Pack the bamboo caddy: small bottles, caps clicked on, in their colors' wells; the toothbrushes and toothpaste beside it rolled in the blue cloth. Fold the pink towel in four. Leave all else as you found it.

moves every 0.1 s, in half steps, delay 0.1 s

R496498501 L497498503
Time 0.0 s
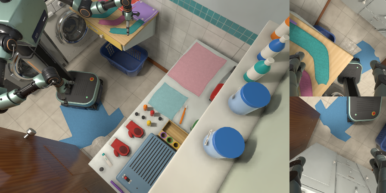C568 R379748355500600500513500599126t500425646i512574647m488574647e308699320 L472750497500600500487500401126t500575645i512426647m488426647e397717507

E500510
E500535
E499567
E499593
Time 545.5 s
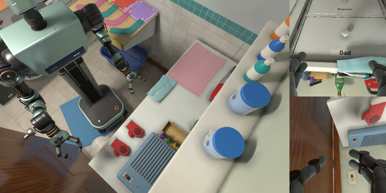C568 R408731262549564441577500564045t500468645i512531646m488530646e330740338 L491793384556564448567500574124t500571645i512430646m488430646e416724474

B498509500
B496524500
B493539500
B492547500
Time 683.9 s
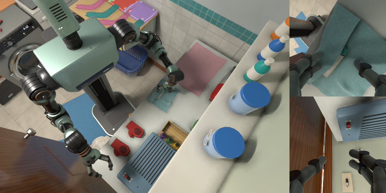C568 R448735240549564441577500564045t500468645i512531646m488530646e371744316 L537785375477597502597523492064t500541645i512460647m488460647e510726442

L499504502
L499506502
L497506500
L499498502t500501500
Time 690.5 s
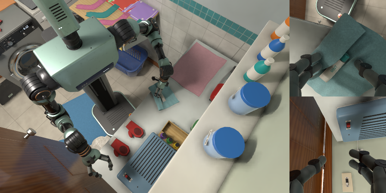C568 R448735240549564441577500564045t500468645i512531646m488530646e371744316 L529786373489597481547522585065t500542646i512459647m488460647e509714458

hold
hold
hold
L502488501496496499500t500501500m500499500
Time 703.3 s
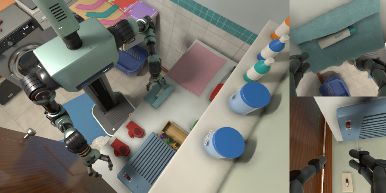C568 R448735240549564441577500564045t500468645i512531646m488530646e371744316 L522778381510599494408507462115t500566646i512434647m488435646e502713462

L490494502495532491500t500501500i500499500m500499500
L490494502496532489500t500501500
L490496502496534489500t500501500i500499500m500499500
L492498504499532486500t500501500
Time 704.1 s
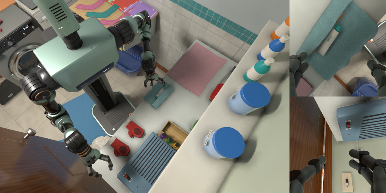C568 R448735240549564441577500564045t500468645i512531646m488530646e371744316 L519777382525596485404526508120t500569645i512432646m488432646e496708468

L495504503504528480500t500501500i500499500m500499500
L495506503504528480500t500501500i500499500
L495508503504528480500t500501500i500499500m500498500
L495510503504528480500t500501500i500499500
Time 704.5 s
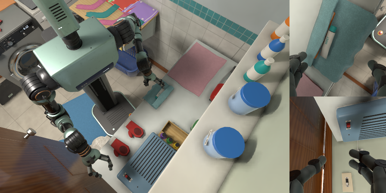C568 R448735240549564441577500564045t500468645i512531646m488530646e371744316 L519778382535592482412539528123t500571645i512431646m488431646e479713469

L493512505501528480500t500501500i500499500
L490518502497528479500t500501500i500499500
L489524501491526480500t500502500i500499500m500499500
L484534500487524478500t500501500
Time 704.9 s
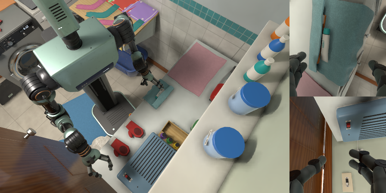C568 R448735240549564441577500564045t500468645i512531646m488530646e371744316 L518782383544586473427552545126t500572645i512429646m488429646e465711469

L483542499487522478500
L488544498485514480500
L499540494484508482500
L508534494487504484500
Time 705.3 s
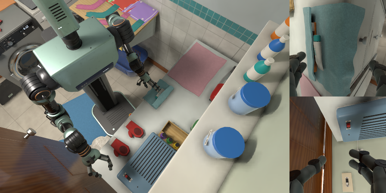C568 R448734240549564441577500564045t500468645i512531646m488530646e371744316 L515790382552575459442566547126t500573645i512429646m488428646e451709468

L510526491489502488500
hold
L501502498
hold
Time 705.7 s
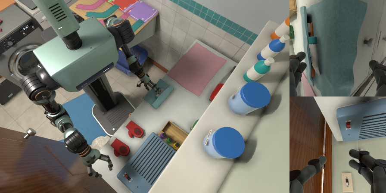C568 R448735240549564441577500564045t500468645i512531646m488530646e371744316 L517795380556568453448573544126t500573645i512429646m488428646e448712464

hold
L503498500498500499500
L505498497498500496500
L508498496498500496500
L509498495495498496500
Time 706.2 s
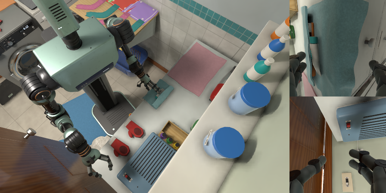C568 R448734240549564441577500564045t500468645i512531646m488530646e371744316 L518794380557567453449574543126t500573645i512429646m488428646e448713464

L511498493495498496500
L512498492497500495500
L515496489497500495500
L515498489497500497500
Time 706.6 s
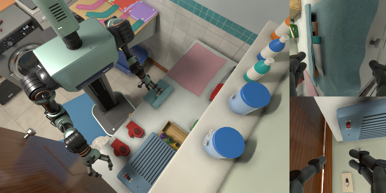C568 R448735240549564441577500564045t500468645i512531646m488530646e371744316 L520794378560564451451577541126t500573645i512429646m488428646e449714463

L516498487498500499500
L516498487498500499500
L512496492498500499500
L507492495
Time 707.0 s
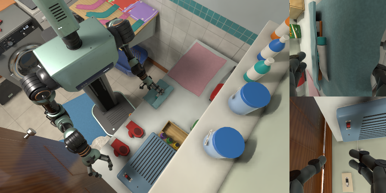C568 R448735240549564441577500564045t500468645i512531646m488530646e371744316 L524794376561562450452578540126t500573645i512429646m488428646e451717462

L504486495
L501482498
L497482503
L495484503
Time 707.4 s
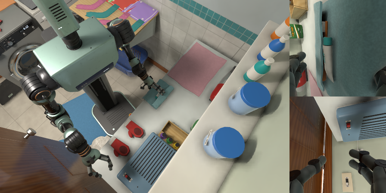C568 R448735240549564441577500564045t500468645i512531646m488530646e371744316 L525791375561562450452579539126t500573645i512429646m488428646e452717462

L491486508
L488484511
L488484511
L490484509
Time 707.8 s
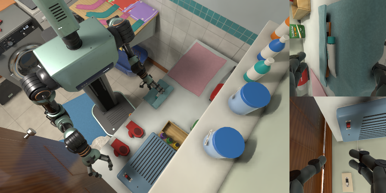C568 R448735240549564441577500564045t500468645i512531646m488530646e371744316 L523788376561562450452579539126t500573645i512429646m488428646e452713465

L493482505
L495480503
L496478502502500501500
L497480500
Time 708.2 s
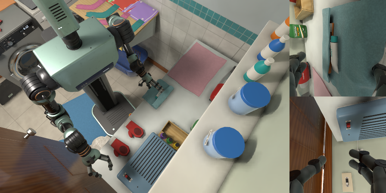C568 R448735240549564441577500564045t500468645i512531646m488530646e371744316 L521784377561562450452579539126t500573645i512429646m488428646e452710467

L499478502
L499478502502500501500
L501478498
L505478497
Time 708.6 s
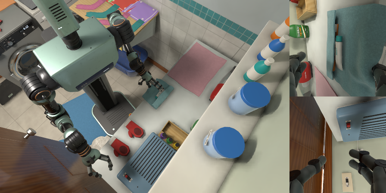C568 R448734240549564441577500564045t500468645i512531646m488530646e371744316 L521780378560563451451578540126t500573645i512429646m488428646e454708470

L507480495502500501500
L508484494
L509488492
L512490489
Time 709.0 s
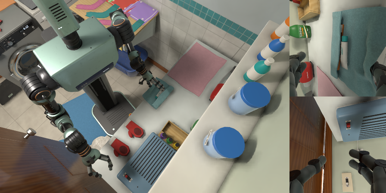C568 R448734240549564441577500564045t500468645i512531646m488530646e371744316 L522776377559564451451577541126t500573645i512429646m488428646e458707471

L513492487
L516494487
L516496487
L515498489
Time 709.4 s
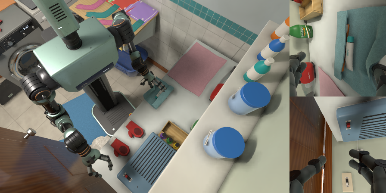C568 R448734240549564441577500564045t500468645i512531646m488530646e371744316 L525775374559564451451577541126t500573645i512429646m488428646e462709471

L515498489
L513498487
L513500487
L515500489
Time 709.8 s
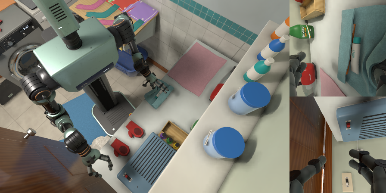C568 R448734240549564441577500564045t500468645i512531646m488530646e371744316 L529775371559564451451577541126t500573645i512429646m488428646e465712469

L515498489502500501500
L515498489
L513500487502500501500
L512500489
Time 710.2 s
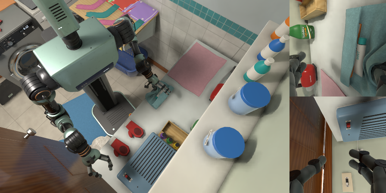C568 R448735240549564441577500564045t500468645i512531646m488530646e371744316 L532775369559565452450576542126t500573645i512429646m488428646e468715467

L508498494
L505498497
L503500497499500502500
hold
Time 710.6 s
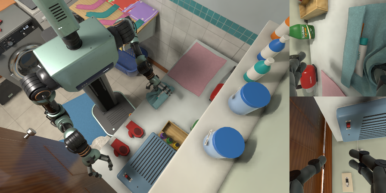C568 R448735240549564441577500564045t500468645i512531646m488530646e371744316 L534775367559565452450576542126t500573645i512429646m488428646e470717466

L500498500500500500500
hold
hold
hold
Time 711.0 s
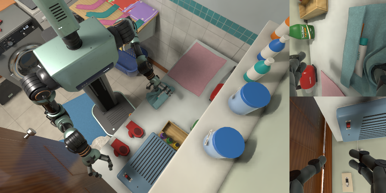C568 R448735240549564441577500564045t500468645i512531646m488530646e371744316 L534775367558566452450576542126t500573645i512429646m488428646e471717466

L497494500
L496490502t500500501
L496488502498500499500
L497484503
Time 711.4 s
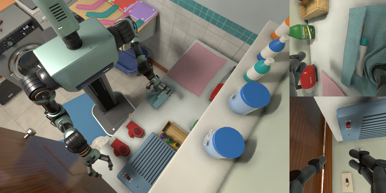C568 R448735240549564441577500564045t500468645i512531646m488530646e371744316 L534774367558565452450576542126t500573645i512429646m488428646e471716466

L499480502
L500480500498500499500t500500499
L501480498
L503478497
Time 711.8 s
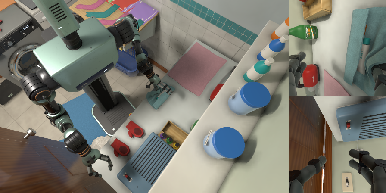C568 R448735240549564441577500564045t500468645i512531646m488530646e371744316 L534770367559565451450576541126t500573646i512429646m488428646e474714468

L504478495
L507480495
L508482494
L510484491
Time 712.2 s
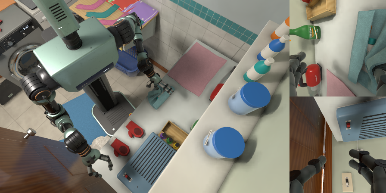C568 R448735240549564441577500564045t500468645i512531646m488530646e371744316 L535766366559564451450577541126t500573645i512429646m488428646e480712469

L512486489
L513490487
L515494489
L515496489
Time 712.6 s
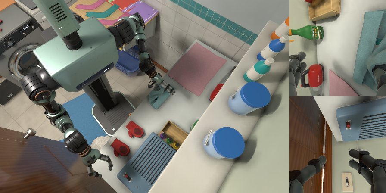C568 R448735240549564441577500564045t500468645i512531646m488530646e371744316 L538764364559564451450577541126t500573645i512429646m488428646e485712468

L512498489
L510498491
L508496494
L507496495
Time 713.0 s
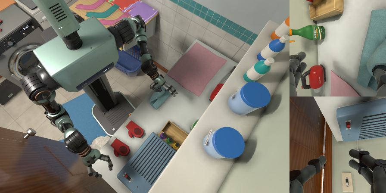C568 R448735240549564441577500564045t500468645i512531646m488530646e371744316 L541763361559564451450577541126t500573645i512429646m488428646e487715466

L503498497
hold
hold
hold
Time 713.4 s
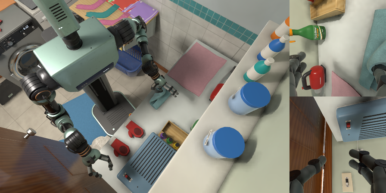C568 R448735240549564441577500564045t500468645i512531646m488530646e371744316 L542763360559564451450577541126t500573645i512429646m488428646e488716465

L501500498
L507502495502500501500
L509504492
L510504491503500503500
L512504489
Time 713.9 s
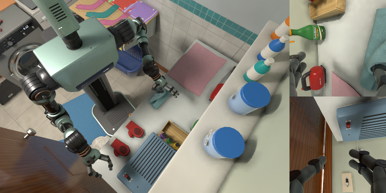C568 R448735240549564441577500564045t500468645i512531646m488530646e371744316 L543764359559565452450576542126t500573645i512429646m488428646e488718464

L513506487503500503500
L515506489503500503500
L515506489503500503500
L513506490503500503500
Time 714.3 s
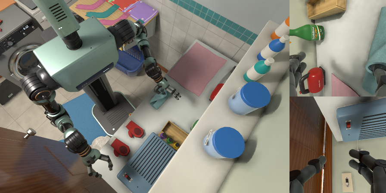C568 R448735240549564441577500564045t500468645i512531646m488530646e371744316 L547765357557567453448574543126t500574645i512429646m488428646e489722459

L512506489503500505500
L512506489503500505500
L512506489505500504500
L513504487505500504500
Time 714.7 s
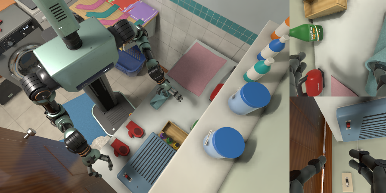C568 R448735240549564441577500564045t500468645i512531646m488530646e371744316 L550767354555570455446571545126t500574645i512429646m488428646e490725455

L513504487503500505500
L515504489503500505500
L513504490503500505500
L512504489503500505500
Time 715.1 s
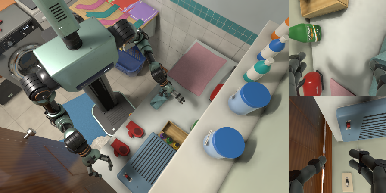C568 R448735240549564441577500564045t500468645i512531646m488530646e371744316 L553769351552574457444568547126t500573645i512429646m488428646e492729450

L510502491503500503500
L508500494503500503500
L505500497
hold
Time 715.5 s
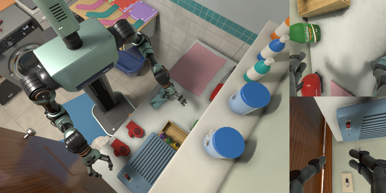C568 R449735240549564441577500564045t500468645i512531646m488530646e371744316 L555770349550576459442565549126t500573645i512429646m488428646e494731445

hold
hold
L497492500503504503500t500498500i500501500m500502500
L494488501505510507500t500495500i500504500m500505500
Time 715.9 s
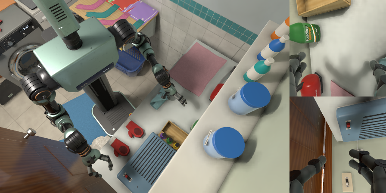C568 R448735240549564441577500564045t500468645i512531646m488530646e371744316 L556770349550577459441564549126t500573645i512429646m488428646e494732445

L492484501506514508500t500496501i500504501m500504501
L487484503508516509500t500497500i500504500m500504500
L486488504508520509500t500496500i500505500m500504500
L483492504509524508500m500505500
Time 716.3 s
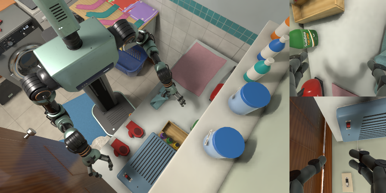C568 R449735240549564441577500564045t500468645i512531646m488530646e371744316 L554767349540582459443558559118t500569646i512433647m488433647e501728447

L479498506509526508500t500496500i500505500m500505500
L478500508509526508500t500493500i500505500m500505500
L475502511509528505500t500497500i500505500m500505500
L471502513509528505500t500494500i500505500m500505500
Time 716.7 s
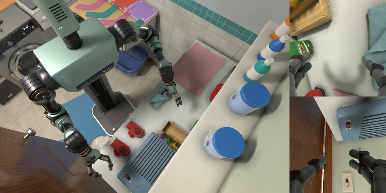C568 R448735240549564441577500564045t500468645i512531646m488530646e371744316 L550767350528586458453550573106t500562646i512439647m488439646e509721450

L470504514508528506500t500493500i500505500m500505500
L470504514508530506500t500494500i500505500m500506500
L470506514509530505500t500492500i500505500m500506500
L470506514510532503500t500492500i500505500m500506500
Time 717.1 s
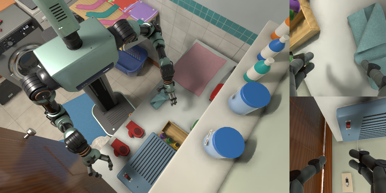C568 R448735240549564441577500564045t500468645i512531646m488530646e371744316 L543769353516590459468544584093t500556646i512445647m488445646e513715454

L469508516509534502500t500493500i500505500m500506500
L470510517509532502500t500493500i500505500m500506500
L472512518507530501500i500505500m500506500
L474512515507526501500t500498500i500505500m500506500
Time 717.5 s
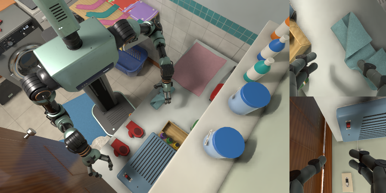C568 R449735240549564441577500564045t500468645i512531646m488530646e371744316 L537771356505593462489538592079t500547646i512450646m488452646e515712455

L478508513507520501500t500501500i500505500
L482504509504514501500t500500499i500505500
L491502505502508501500t500499500i500503500
L496500502t500501500i500501500m500501500
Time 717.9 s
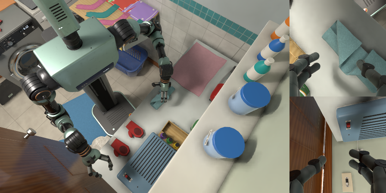C568 R449735240549564441577500564045t500468645i512531646m488530646e371744316 L533773359499594466502534594073t500546645i512456646m488457646e513713456

Lt500496500i500504500m500504500
Lt500498500i500501500m500500501
hold
L500502500500502500500i500499500m500498500
L501508496
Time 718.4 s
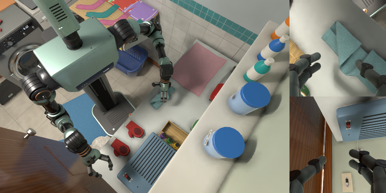C568 R449735240549564441577500564045t500468645i512531646m488530646e371744316 L533773359499594466502534594069t500544645i512458646m488457647e513713456

L504510493501504498500
L504512493501506498500
L504512493498506499500
L501512493498504499500
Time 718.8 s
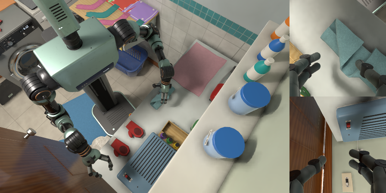C568 R449735240549564441577500564045t500468645i512531646m488530646e371744316 L534776357498594466506534594070t500544645i512458646m488457647e510719452

L499508492500504500500
L498506490500506500500
L496502489
L495498488500504500500
